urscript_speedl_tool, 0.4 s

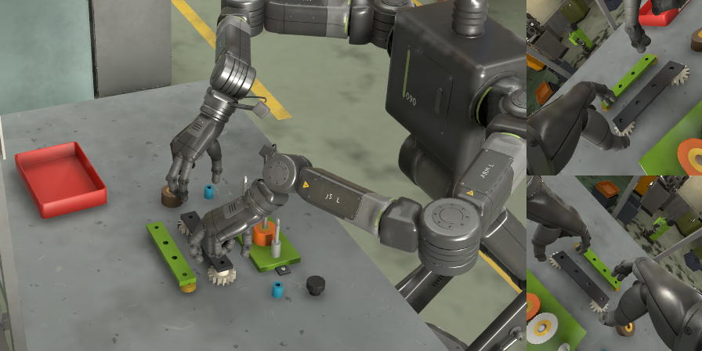R -71 995 1400, 4 100 -6, -72 -1 -69, 71, tips 15 3 124, 24 90 126, 6 90 125, -10 40 66, -22 39 59. L -19 1051 1267, -3 100 6, 99 2 16, 71, tips 15 -4 125, 23 -90 125, 6 -90 125, -10 -40 66, -22 -39 59. Base. Camera 1106, 3 57 82, 100 -6 0

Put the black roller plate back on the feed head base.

speedl(in_tool([-0.031, 0.011, 0.114, 0.00, 0.00, 0.01]), a=5) # right
rq_move(64) # right
set_thumb([0.000, 0.000, 0.000]) # right
set_index([0.000, 0.000, 0.000]) # right
set_middle([0.000, 0.000, 0.000]) # right
set_ring([0.000, 0.000, 0.000]) # right
set_little([0.000, 0.000, 0.000]) # right
speedl(in_tool([-0.001, 0.000, 0.000, 0.00, 0.00, 0.00]), a=5) # left
rq_move(66) # left
set_thumb([0.000, 0.000, 0.000]) # left
set_index([0.000, 0.000, 0.000]) # left
set_middle([0.000, 0.000, 0.000]) # left
set_ring([0.000, 0.000, 0.000]) # left
set_little([0.000, 0.000, 0.000]) # left
set_base([0.000, 0.000, 0.000])
